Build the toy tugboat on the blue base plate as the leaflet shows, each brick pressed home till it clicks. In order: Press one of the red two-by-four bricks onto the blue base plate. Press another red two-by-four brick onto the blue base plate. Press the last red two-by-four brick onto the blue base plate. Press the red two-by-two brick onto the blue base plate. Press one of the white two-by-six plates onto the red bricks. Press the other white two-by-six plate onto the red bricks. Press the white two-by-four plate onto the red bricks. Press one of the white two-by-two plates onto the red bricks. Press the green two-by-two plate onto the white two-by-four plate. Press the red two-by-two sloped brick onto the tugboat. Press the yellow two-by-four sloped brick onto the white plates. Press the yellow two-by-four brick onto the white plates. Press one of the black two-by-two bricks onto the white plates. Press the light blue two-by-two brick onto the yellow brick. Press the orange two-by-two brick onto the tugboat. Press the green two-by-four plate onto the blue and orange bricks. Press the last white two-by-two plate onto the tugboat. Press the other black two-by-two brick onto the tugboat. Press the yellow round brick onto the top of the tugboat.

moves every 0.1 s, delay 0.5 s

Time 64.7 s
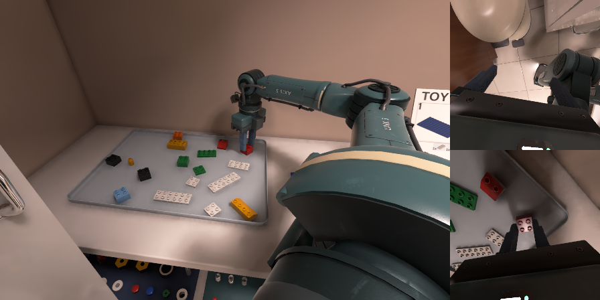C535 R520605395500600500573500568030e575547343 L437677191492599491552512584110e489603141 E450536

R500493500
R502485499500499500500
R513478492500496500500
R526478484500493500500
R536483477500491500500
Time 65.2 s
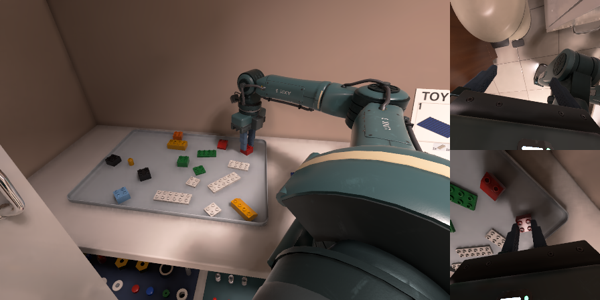C535 R520605395500600500573500568024e574547343 L437677191492599491552512584110e489603141 E450536

R540490474499489500500
R542494473499488500500e534504468 Le500500500
R543497473499488500500e532506466
R543499472499488500500e530506463
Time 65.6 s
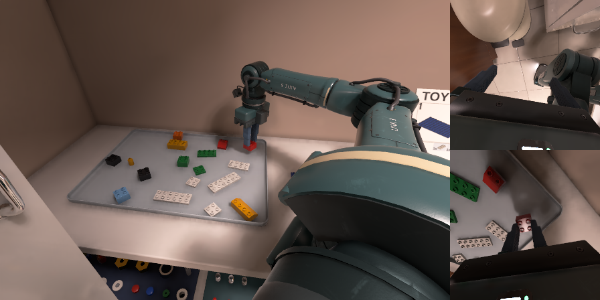C535 R524598393500600500570500571024e577546341 L437677191492599491552512584110e489602141 E450536

R543500472499488500500e527504462
R543500473500488500500e525504459
R543500473500488500500e521504459
R542500473499488500500e518504459
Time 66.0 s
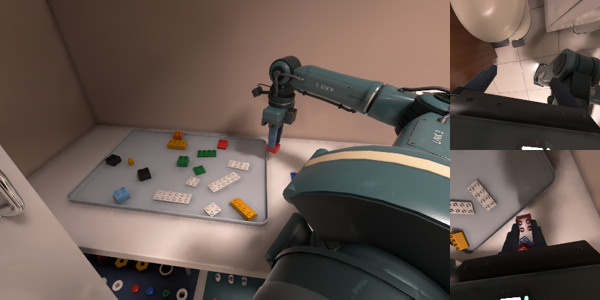C535 R542594382500600500557500582024e592547329 L437677191492599491552512584110e489602141 E450536

R542502473499488500500e515503458
R543503473500488500500e513504455
R542505473500488500500e509504458
R537507476499490500500e506502464
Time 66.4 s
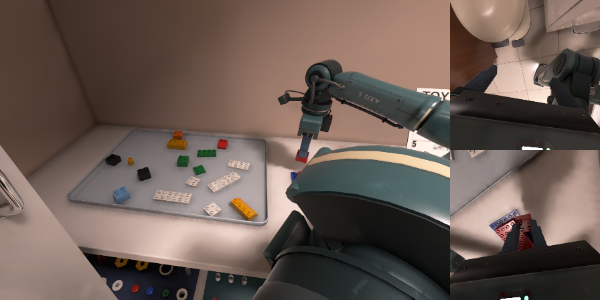C535 R561594370500600501542500591024e604549312 L437677191492599491552512584110e489602141 E450536

R529509481499492500500e503503472
R517506490500495500500e501502485
R506502497
hold
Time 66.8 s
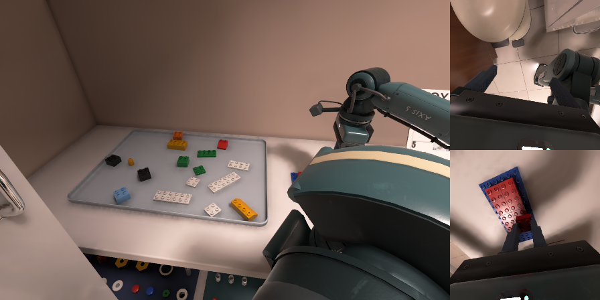C535 R577595360500600500527500596024e611551293 L437677191492599491552512584110e489603141 E450536

hold
hold
hold
R500501500500500499500
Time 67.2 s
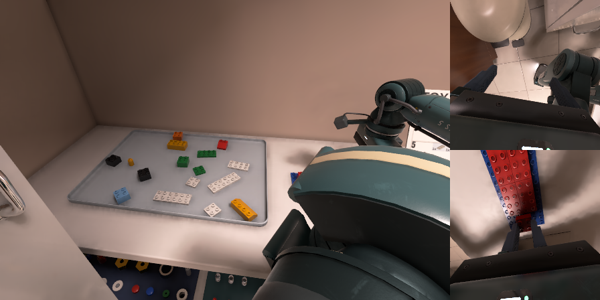C535 R590598352499600500515500599024e613552281 L437677191492599491552512584110e489602141 E450536

R501503500
R501507500501499499500
R500510499
R499510499
R499508500
R500507500
